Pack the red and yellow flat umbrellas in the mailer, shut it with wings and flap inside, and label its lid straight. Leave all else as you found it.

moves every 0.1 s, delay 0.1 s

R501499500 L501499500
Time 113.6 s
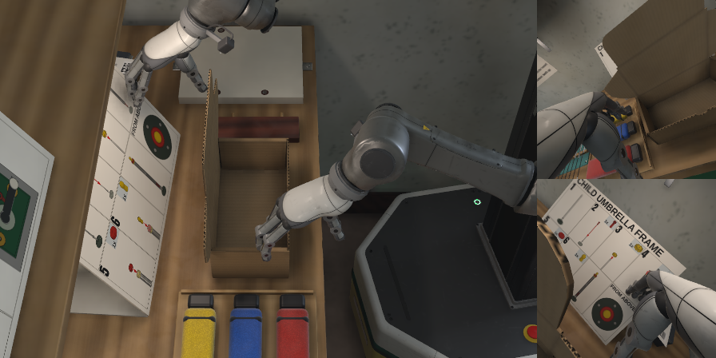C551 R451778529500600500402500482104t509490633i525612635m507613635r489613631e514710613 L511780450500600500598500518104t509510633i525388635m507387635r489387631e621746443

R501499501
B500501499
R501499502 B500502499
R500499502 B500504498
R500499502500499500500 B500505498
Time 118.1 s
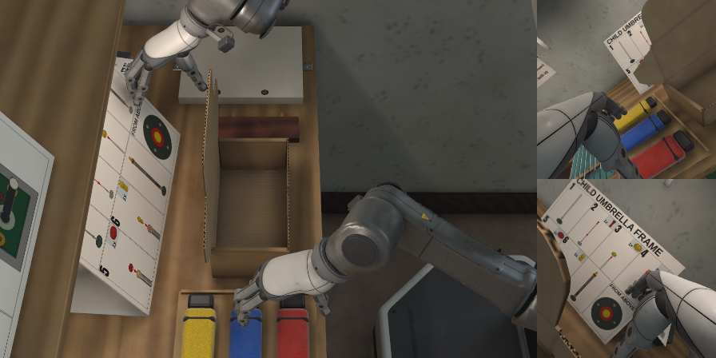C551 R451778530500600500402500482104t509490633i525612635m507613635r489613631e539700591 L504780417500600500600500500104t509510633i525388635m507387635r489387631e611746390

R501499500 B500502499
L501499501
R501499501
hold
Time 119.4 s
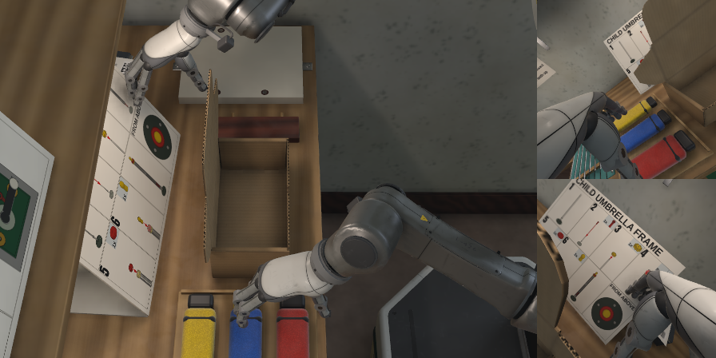C551 R451778529500600499402500482104t509490633i525612635m507613635r489613631e547714586 L504780417500600500600500499104t509510633i525388635m507387635r489387631e611746389

Re516531471
R501499499e514528468
Re510521473
hold
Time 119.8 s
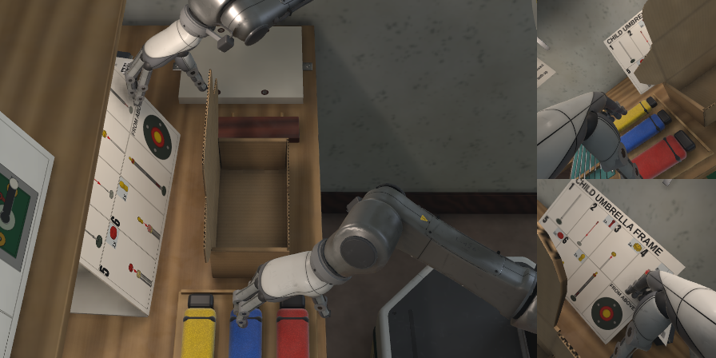C551 R451778530501600499402500482104t509490633i525612635m507613635r489613631e555727575 L503780417500600500600500499104t509510633i525388635m507387635r489387631e610746389

R501499500
hold
hold
R502491502m500499500r500499500 L502499500t500499500i500501500m500501500r500501500
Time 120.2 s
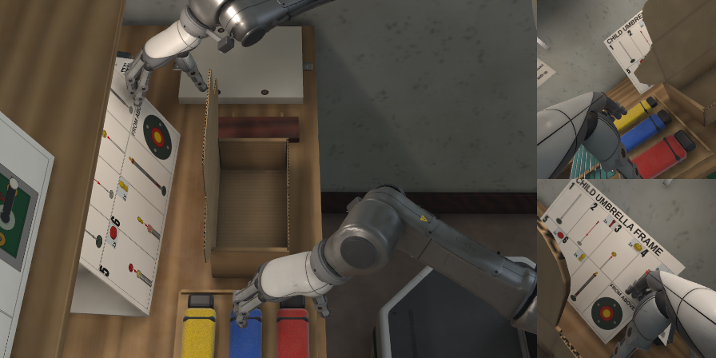C551 R451778530500600500402500482104t509490633i525612635m507613635r489613631e556729572 L503780417500600500600500499104t509510633i525388635m507387635r489387631e610746389

R502481504t501504501i500496501m500496500r500496500 Lt501496501i500504501m500504500r500504500
R503468508t501507501i500493501m500493500r500493500 L503499500500500501500t501493500i500507500m500508500r500508500
R506459511t502510500i500490500m500490500r500491500 L503498500500500502500t501491500i500509500m500510500r500510500
R513458512500502500500t502510500i500490499m500489500r500490500 L504498501t502490500i500510500m500510500r500510500
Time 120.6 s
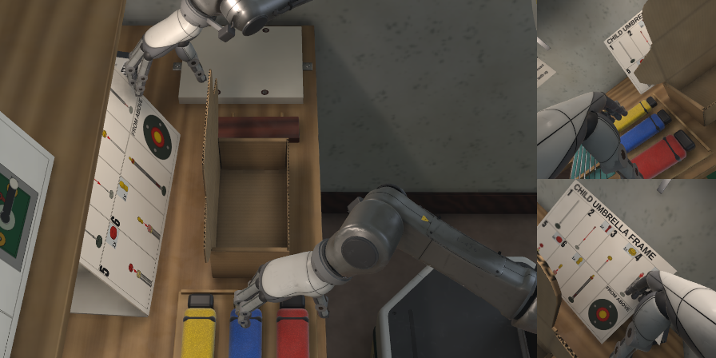C551 R452771531500600500402500482098t509494634i525608636m506609635r489609631e556728575 L504780417500600500600500499097t509505634i525392636m506392635r489391631e611746389

R520462513500504499500t502510500i500491499m500489500r500489500 L504499501500500502500t502490500i500510500m500510500r500510500
R531471512500506499500t502509500i500491500m500490500r500489500 L504499500t502490500i500510500m500510500r500510500
R541478511500508499500t502509500m500495500r500495500 L504499500500500501500t500499500i500499500m500501500r500506500
R548484511500509499500t501504500i500494500m500495500r500495500 L504498500500499502500t500490500i500504500m500503500r500506500
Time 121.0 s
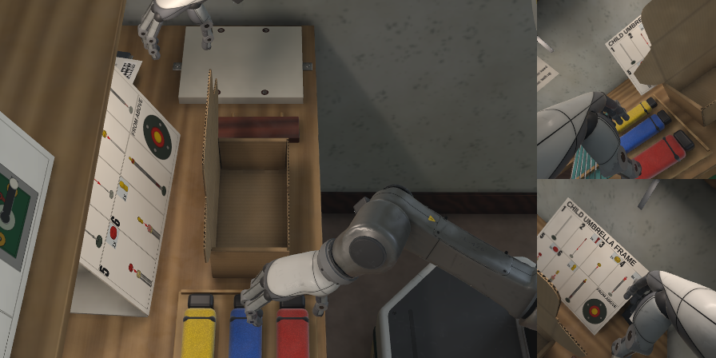C551 R462754537500600500401500489068t512509634i525593635m506593635r489593631e563728583 L505780417497600500600503499068t512491634i525407635m506406635r489406631e614746389

R549485511500508499500t501503500i500496500m500496500r500496500 L504498500t500499500i500502500r500501500
R550487509500506499500t500507500i500496500 L504498500500500502500t501496500i500504500m500505500r500503500
R550489507t500501500i500499500m500499500r500499500 L504499500t500499500m500501500
R549490505501501499500t500503500i500498500m500498500 L504499500500500501500t501485499i500508500m500503500
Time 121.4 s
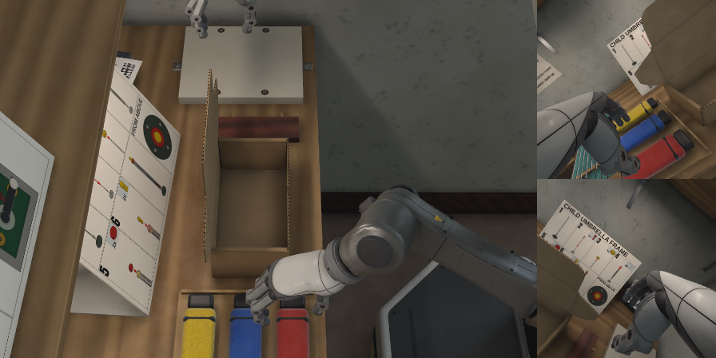C551 R483748542499600500400499500057t513515634i525588635m506589635r489589631e578731589 L506779417495600500600505500063t512488634i525409636m506409635r489410631e617746390

R547491503t500498500i500501500m500499500 L503499500500500501500t500499500i500501500m500501500
R537493503 L503499500500500501500t500499500i500501500m500502500
R525496502i500501500 Lt499507500
R513498500
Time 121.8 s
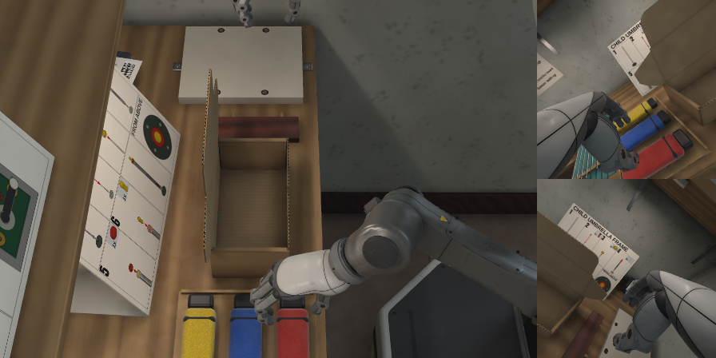C551 R499744543499600500400499500057t513514634i525588635m506588635r489589631e588732592 L507779417494600500600506500056t513483634i525412636m506410635r489411631e618746390

hold
hold
hold
hold
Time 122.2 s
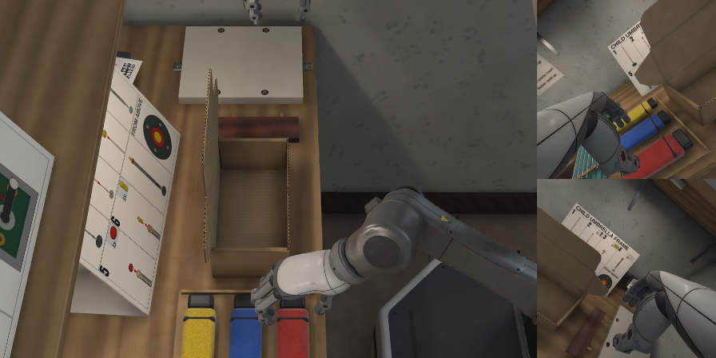C551 R502744543500600500400500500058t513514634i525588635m506588635r489589631e589733592 L507779417494600500600506500059t512487634i525412636m506411635r489411631e618746390

hold
R502499500 L502499499
R502498499 L502499499
hold
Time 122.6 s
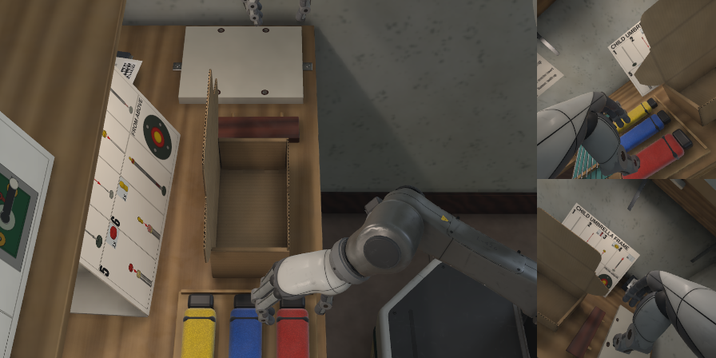C551 R502744544500600500400500500058t513514634i525588635m506588635r489589631e589733592 L508779417493600500600507500059t512487634i525412636m506411635r489411631e618746390

hold
L501499500
hold
R502502500 L501501500
R502507500e500506501 L501507500e500508500
R501515500e499515501 L501515500e500516500
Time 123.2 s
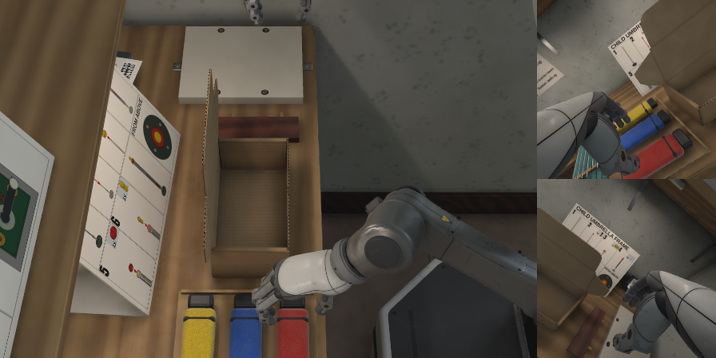C551 R502745543500600500400500500058t513514634i525588635m506588635r489589631e590733593 L508780417493600500600507500059t512487634i525412636m506411635r489411631e618747390

R500522500e500521500 L501522500e500521501
R500524500e502522499 L501525499e501521501
R501523500e502521500 L501523499e501521501
R502521500e501521500 L501521500e500521500
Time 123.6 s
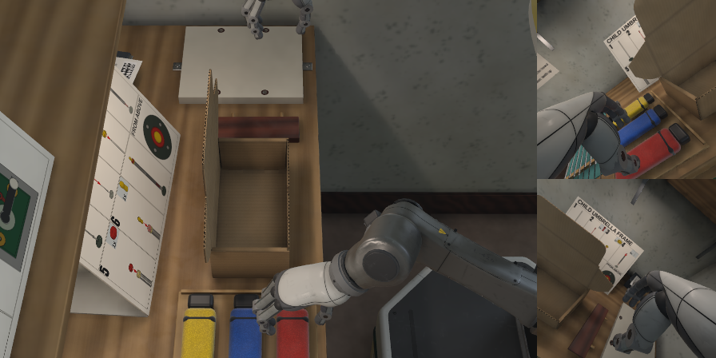C551 R502753543500600500400500500058t513514634i525588635m506588635r489589631e590740592 L508788417494600500600506500059t512487634i525412636m506411635r489411631e619754390

R502519500e500521500 L501519500e499521500
R501519499e499521500 L501519500e499521499
R501519499e498520500 L501519500e499521499
R501515500e496519501 L501515499e499521499
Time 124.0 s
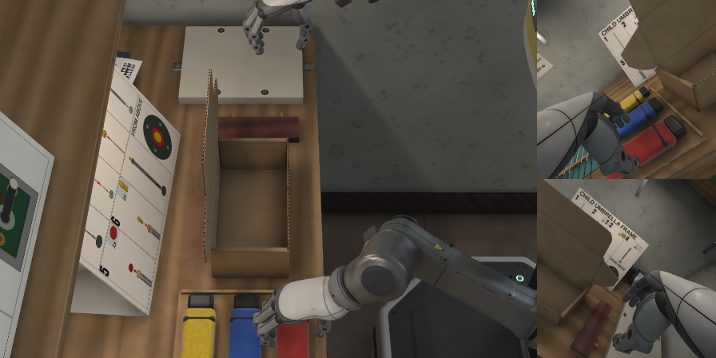C551 R502763543500600500400500500058t513514634i525588635m506588635r489589631e590752593 L508799417493600500600507500059t512487634i525412636m506411635r489411631e619765390

R501507500e496513501 L501508499e498515499
Le498506499
L500499500
R501500500
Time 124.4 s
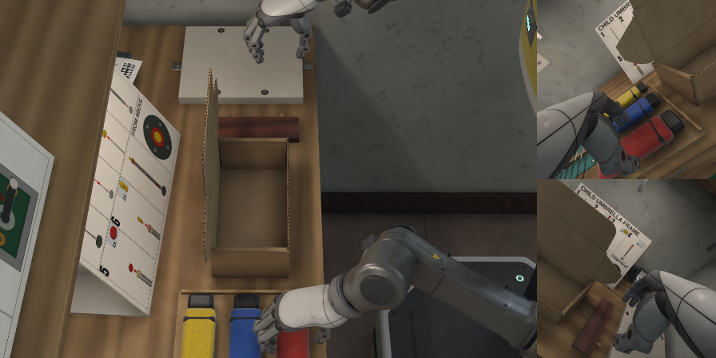C551 R502766543500600500400500500058t513514634i525588635m506588635r489589631e589755593 L508802417493600500600507500059t512487634i525412636m506411635r489411631e618769390

hold
L501500500
L501502500
L501505500500499501500
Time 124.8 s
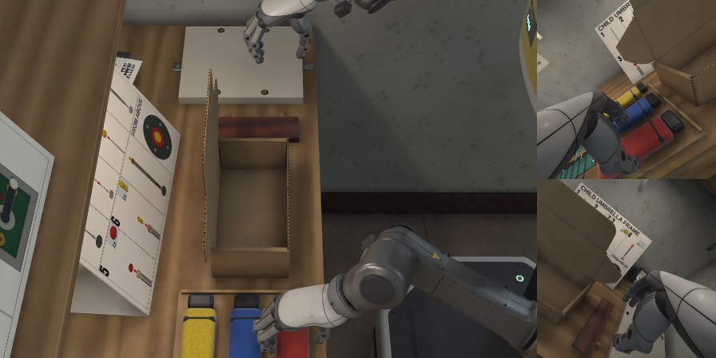C551 R502767543500600500400500500058t513514634i525588635m506588635r489589631e589755593 L508802417493600500600507500059t512487634i525412636m506411635r489411631e618769390

L500510500
L500514500
L500515500
L500515499
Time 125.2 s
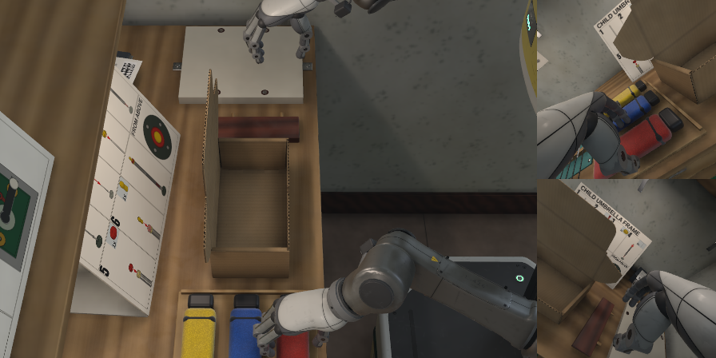C551 R502767543500600500400500500058t513514634i525588635m506588635r489589631e589755593 L508806417493600500600507501059t512487634i525412636m506411635r489411631e619769392

L501512499
L501508500
L501506500
L501505500
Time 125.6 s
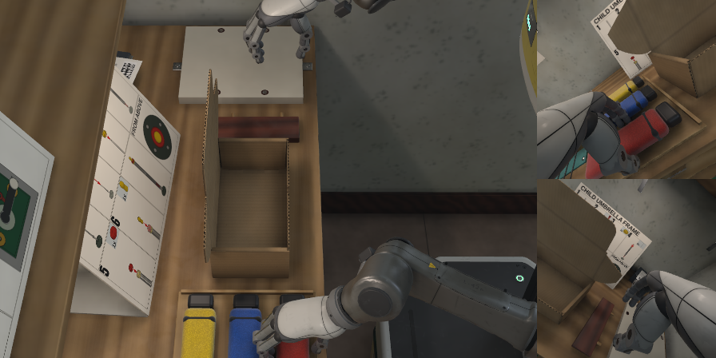C551 R502766543500600500400500500058t513514634i525588635m506588635r489589631e589755593 L507810417491600500600509501059t512487634i525412636m506411635r489411631e620769393

hold
hold
Lt500499501i500501500r500501500
Lt501495501i500504500m500503501r500504500
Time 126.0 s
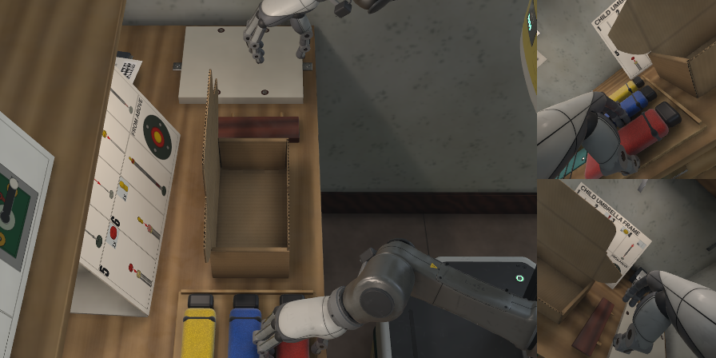C551 R502767544500600500400500500058t513514634i525588635m506588635r489589631e589755593 L507810417491600500600509501059t512487634i525412636m506411635r489411631e621769393

Lt501492500i500507499m500507500r500507500
Lt502490500i500510500m500510501r500510500
Lt500501499i500501500m500512500r500503500
Lt500497499i500501500m500498500r500501500
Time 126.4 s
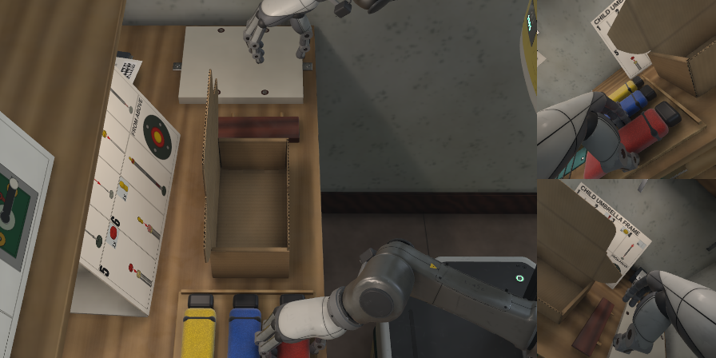C551 R502767543500600500400500500058t513514634i525588635m506588635r489589631e589755593 L507811417491600500600509501051t513484634i525417636m506418636r489417632e620770393

Lt501488498i500504499m500498499r500501500
Lt502479497i499509499m500500499r500502500
Lt502478497i499511499m500504499
Lt502478497i499512498m500506499r500503499
